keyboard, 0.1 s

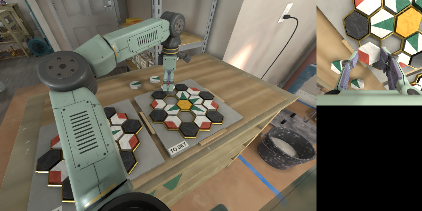R 48 344 517, 0 100 1, -9 1 -100, 57. Base. Head -26 43. Camera 418, 0 69 73, 100 0 0

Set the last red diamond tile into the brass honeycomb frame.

> d4 f1 s1 q1 x8
